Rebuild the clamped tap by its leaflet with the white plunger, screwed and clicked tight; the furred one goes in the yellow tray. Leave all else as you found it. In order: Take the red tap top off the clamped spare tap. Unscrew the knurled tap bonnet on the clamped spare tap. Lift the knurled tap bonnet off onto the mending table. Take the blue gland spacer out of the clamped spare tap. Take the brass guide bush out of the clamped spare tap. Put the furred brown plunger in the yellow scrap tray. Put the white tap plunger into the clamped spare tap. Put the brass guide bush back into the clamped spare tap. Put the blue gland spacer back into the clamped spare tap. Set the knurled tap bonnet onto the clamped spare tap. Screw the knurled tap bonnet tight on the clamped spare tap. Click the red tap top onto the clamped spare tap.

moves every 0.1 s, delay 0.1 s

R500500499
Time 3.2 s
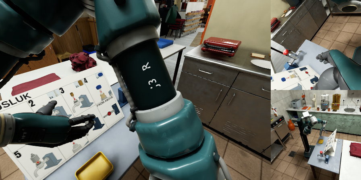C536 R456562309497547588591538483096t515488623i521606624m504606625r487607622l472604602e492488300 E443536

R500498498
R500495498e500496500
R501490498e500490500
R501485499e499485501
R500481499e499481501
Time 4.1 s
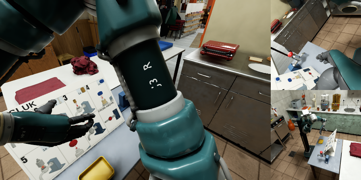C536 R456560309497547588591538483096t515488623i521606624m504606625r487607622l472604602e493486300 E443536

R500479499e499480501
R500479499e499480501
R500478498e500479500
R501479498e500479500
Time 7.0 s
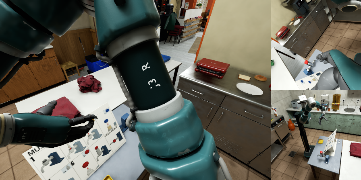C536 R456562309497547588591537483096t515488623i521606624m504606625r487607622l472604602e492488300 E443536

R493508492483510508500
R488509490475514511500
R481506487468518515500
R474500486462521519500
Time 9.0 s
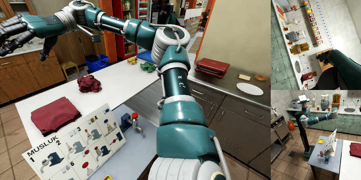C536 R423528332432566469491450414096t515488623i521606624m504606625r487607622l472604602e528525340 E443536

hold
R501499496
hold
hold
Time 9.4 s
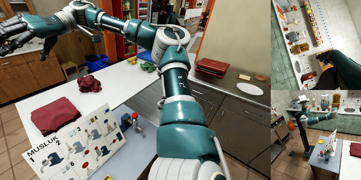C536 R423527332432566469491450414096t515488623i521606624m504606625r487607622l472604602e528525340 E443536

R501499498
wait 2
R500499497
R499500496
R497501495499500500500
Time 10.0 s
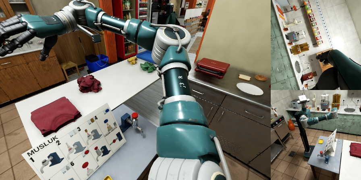C536 R423527332432566469491450414096t515488623i521606624m504606625r487607622l472604602e528525340 E443536

R494502495497501500500
R492502494496501501500e495508503
R491502493496501501500e495511504
R490503492495501501500e495511504
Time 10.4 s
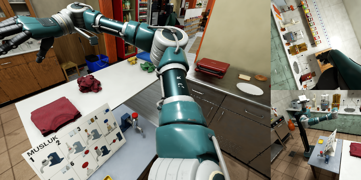C536 R421528330431564466491446416096t515488623i521606624m504606625r487607622l472604602e527526341 E443536

R489503491494502501500e496511504
R487504490493502501500e493513505
R486504489491503501500e494514505
R485504489490503501500e494516505
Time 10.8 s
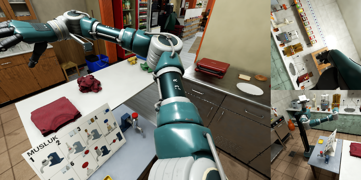C536 R414530326429559462489437423096t515488623i521606624m504606625r487607622l472604602e524532343 E443536

R486504490490503501500e494518505
R485504490489504500500e493520505
R485504490487505500500e494521505
R486504492486505500500e494524505
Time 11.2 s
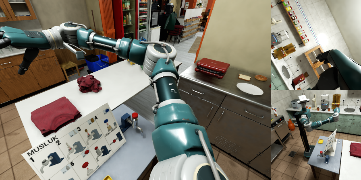C536 R408532323427552456485425436096t515488623i521606624m504606625r487607622l472604602e522540345 E443536

R487504494486505500500e496524504
R487504495485506500500e498524503
R488503497484507500500e497527503
R489504500483508499500e500528502
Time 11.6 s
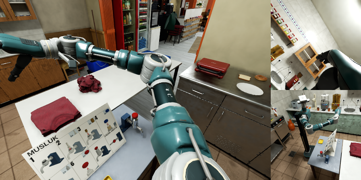C536 R403533321424544452480414453096t515488623i521606624m504606625r487607622l472604602e521547346 E443536

R491505503482508498500e502529502
R493506506481509498500e502530500
R495506509481509498500e505531499
R497508512480510497500e506532498
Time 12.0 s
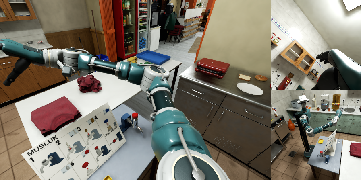C536 R398535325419532451472405484096t515488623i521606624m504606625r487607622l472604602e522562346 E443536

R499509516480511497500e508530497
R501512519480511496500e510529496
R504512521480511496500e511528495
R507514523480512496500e513528494
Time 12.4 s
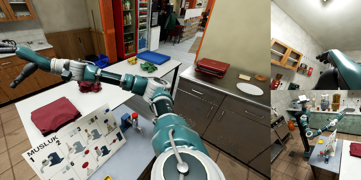C536 R398539332414524456467406513096t515488623i521606624m504606625r487607622l472604602e524571345 E443536

R510517526479512495500e515526493
R513519528479513495500e517526491
R516520529480513494500
R519523529481513494500
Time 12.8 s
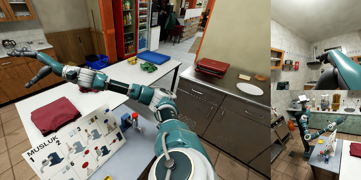C536 R403548347407518467466421551096t515488623i521606624m504606625r487607622l472604602e533585341 E443536

R523524529482514494500e522521489
R525526528482514493500e523517489
R528524528482514493500e524513489
R531526526483514493500e524513487
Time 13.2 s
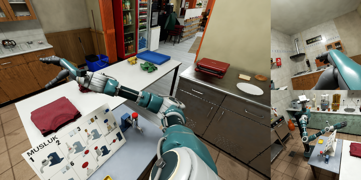C536 R412557359404520479471439574096t515488623i521606624m504606625r487607622l472604602e540591338 E443536

R533526524484515493500e525509487
R534526522485514493500e525506488
R536524519486514493500e525504488
R537524517486514493500e525503488
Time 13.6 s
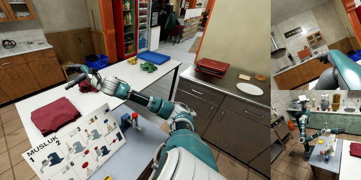C536 R429570372404528496486464592096t515488623i521606624m504606625r487607622l472604602e553596331 E443536

R538522515487514493500e524500488
R538521512489513492500
R537518510490513492500
R537516508490513493500e521496490
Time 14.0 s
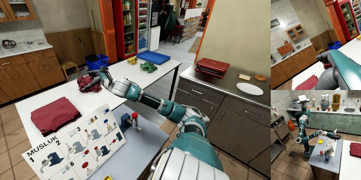C536 R443579378407537508500479598096t515488623i521606624m504606625r487607622l472604602e561596327 E443536

R536515505491512493500e521494490
R534513503492511493500e520492491
R533510502493511493500e518492491
R531509501494510493500e516491492
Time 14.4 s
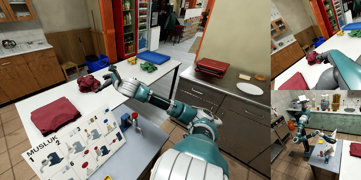C536 R459586382414547518516492598096t515488623i521606624m504606625r487607622l472604602e569594323 E443536

R529508499494510494500e515491492
R527506498495509494500e514492493
R525504497496508494500e512492494
R523503497496508495500e510492495
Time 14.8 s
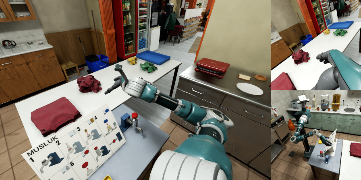C536 R473590383423557526531498595096t515488623i521606624m504606625r487607622l472604602e577590319 E443536

R521503497497507495500e511492494
R519502497497506496500e508493495
R516501497498505496500e507494496
R513500496498505496500e507494497
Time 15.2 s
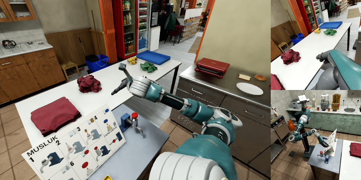C536 R482591382429563531540500592096t515488623i521606624m504606625r487607622l472604602e580587317 E443536

R511500496499504497500e505495497
R509500497499503498500e504496497
R507500498499502498500e502498498
R504500498499502499500e502498499
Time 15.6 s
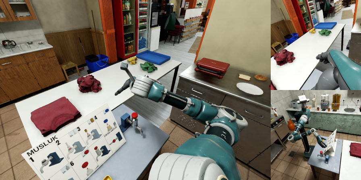C536 R486591381433566533544500590096t515488623i521606624m504606625r487607622l472604602e582585316 E443536

R502500498
hold
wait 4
R498499499
hold
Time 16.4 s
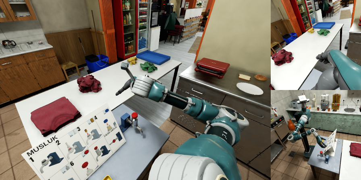C536 R487591381433567533545500589096t515488623i521606624m504606625r487607622l472604602e582584316 E443536

hold
hold
E500504
E500523
E499550
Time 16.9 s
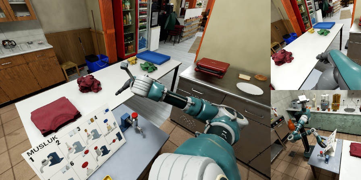C537 R486591382433567533545500589096t515488623i521606624m504606625r487607622l472604602e582584317 E443537

E498573
E498578
E499559
hold
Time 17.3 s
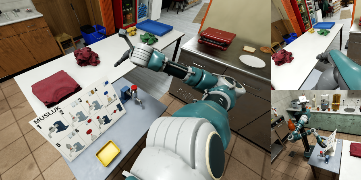C553 R485585385433567533544500590096t515488623i521606624m504606625r487607622l472604602e581578321 E443553

hold
hold
hold
hold
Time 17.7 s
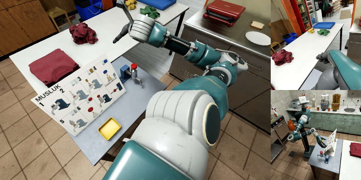C557 R485584386433567533544500590096t515488623i521606624m504606625r487607622l472604602e581577323 E443557

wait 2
Re496510498
Re492523496
R500499499e487532494
Re484536493
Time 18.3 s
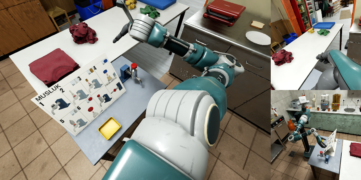C557 R485584386433567533544501590096t515488623i521606624m504606625r487607622l472604602e578584321 E443557

R500499499e480536493
Re477537493
Re473536492
Re470535492
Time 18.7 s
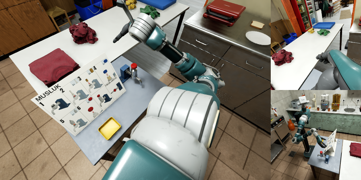C557 R485584387433567533544501590096t515488623i521606624m504606625r487607622l472604602e568599319 E443557

R500499499501500500500e467534491
Re464532491
Re461529491
Re459526491
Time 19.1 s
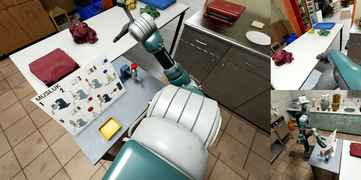C557 R485584387433567533544500590096t515488623i521606624m504606625r487607622l472604602e557610316 E443557

Re457522491
Re467515493
hold
hold
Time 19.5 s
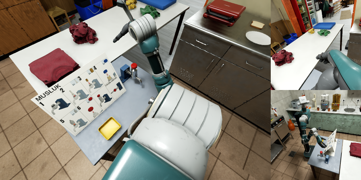C557 R485584387433567533544500590096t515488623i521606624m504606625r487607622l472604602e541620312 E443557

hold
hold
R499490501500496497500
R497481505500492495500
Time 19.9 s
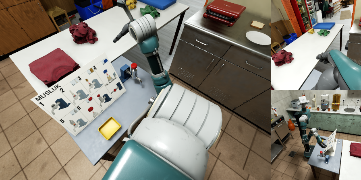C557 R485584387433567532543500590096t515488623i521606624m504606625r487607622l472604602e541618314 E443557

R497474509500489494500
R496472511499487493500
R495468511499486492500
R495467511499485491500
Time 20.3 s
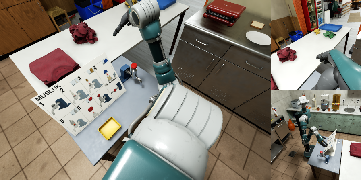C557 R484575390435573522530498595096t515488623i521606624m504606625r487607622l472604602e541610324 E443557

R495467511500485491500
R495467511500485492500
R495467511499485492500
R495466512499485492500
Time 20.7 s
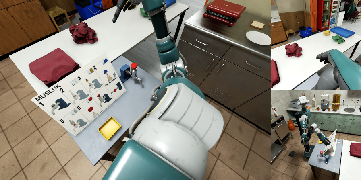C557 R481560396443582505504496600096t515488623i521606624m504606625r487607622l472604602e543588340 E443557

R495467511500486492500
R495469510500486493500
R495472509500487494500
R496475509500489495500
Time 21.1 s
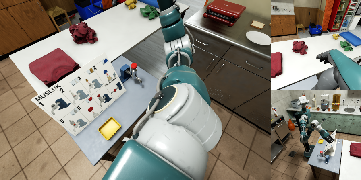C557 R480548400452587494485498599096t515488623i521606624m504606625r487607622l472604602e545573346 E443557

R497480507500492495500
R497484504500494497500
R498490501501496498500
hold
